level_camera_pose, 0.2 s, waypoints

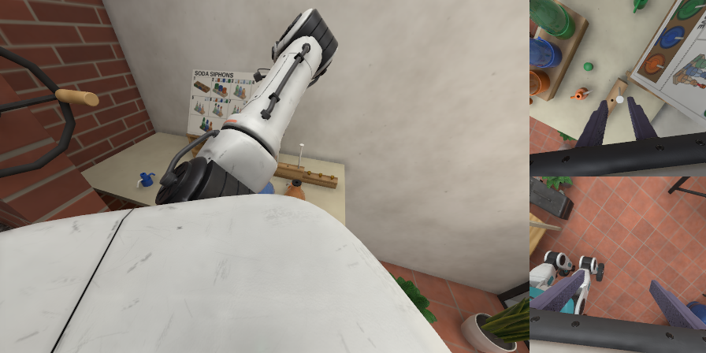R 257 233 -395, 0 100 0, 19 0 -98, 128. L 57 302 684, -1 100 -1, -34 1 94, 39. Base. Head 79 38. Camera 531, 0 62 78, 100 0 0
R564558151500600500519500402128 L514576421499600499466501594039 B500500500 E500500

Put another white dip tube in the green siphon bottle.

L515578422500600500466500594039
